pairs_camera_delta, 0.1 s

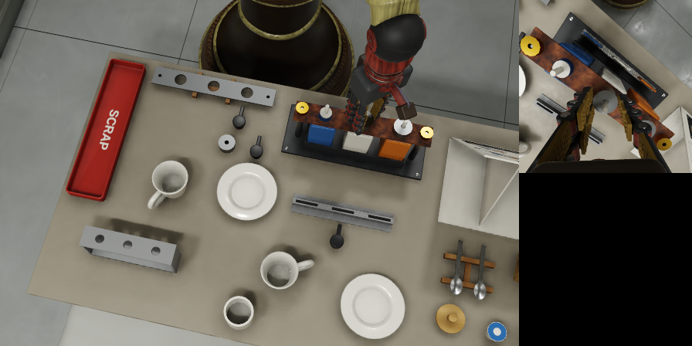R 203 -109 1176, 0 35 94, 88 -45 17, 34. Camera 1221, 0 -34 -94

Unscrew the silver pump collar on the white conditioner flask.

position x=+0 y=+0 z=+0 rotation rx=+0.1 ry=-2.8 rz=-7.5 grip=-9
